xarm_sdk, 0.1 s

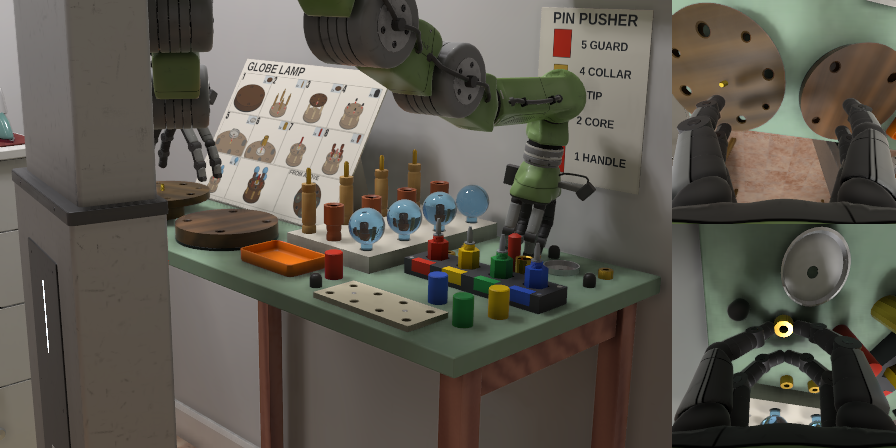R 587 0 17, -7 13 -99, -85 -53 0, 17, tips 18 -16 146, 18 17 146, -18 6 142, -18 -6 142. L 196 494 109, 0 0 -100, 34 -94 0, 126, tips 18 74 147, 18 -74 147, -18 -74 147, -18 74 147. Base. Camera -422 -1125 448, 49 84 -25, 86 -50 0
right.set_servo_cartesian([587.0, 0.1, 16.9, -179.8, 8.4, -58.0])
right.set_gripper_position(114)
right.move_thumb(18.0, -16.2, 145.7)
right.move_index(18.4, 16.6, 145.6)
right.move_middle(-18.4, 5.8, 141.7)
right.move_ring(-18.4, -5.6, 141.8)
left.set_servo_cartesian([195.8, 494.4, 109.0, -179.9, 0.0, 20.0])
left.set_gripper_position(850)
left.move_thumb(18.4, 74.0, 146.6)
left.move_index(18.4, -74.1, 146.5)
left.move_middle(-18.4, -74.1, 146.5)
left.move_ring(-18.4, 74.1, 146.5)
base.move(0.0, 0.0, 0.0)

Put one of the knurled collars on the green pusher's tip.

right.set_servo_cartesian([586.4, -0.2, 17.8, -179.8, 8.5, -57.5])
right.set_gripper_position(16)
right.move_thumb(18.0, -1.3, 139.7)
right.move_index(18.4, -5.9, 136.6)
right.move_middle(-18.4, -4.1, 137.1)
right.move_ring(-18.4, 4.4, 137.3)
left.set_servo_cartesian([196.0, 494.4, 109.1, -179.9, 0.0, 20.0])
